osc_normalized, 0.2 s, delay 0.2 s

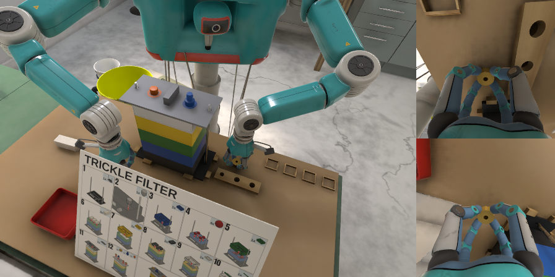R 453 -247 67, 0 0 -100, -68 73 0, 25, tips 0 -18 123, 20 0 122, 0 20 122, -19 0 123. L 389 110 33, 1 0 -100, 94 35 1, 25, tips 0 19 122, 19 0 122, 0 -19 122, -19 0 123. Base. Camera 860 -15 702, -65 3 -76, -1 100 5

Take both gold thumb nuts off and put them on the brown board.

[0.003, -0.001, -0.039, 0.000, 0.000, 0.000, 0.85, 0.000, 0.000, 0.000, 0.000, 0.000, 0.000, 0.000, 0.000, 0.000, 0.000, 0.000, 0.000, 0.000, 0.000, 0.000, 0.000, 0.000, 0.000, 0.85, 0.000, 0.000, 0.000, 0.000, 0.000, 0.000, 0.000, 0.000, 0.000, 0.000, 0.000, 0.000, 0.000, 0.000, 0.000]
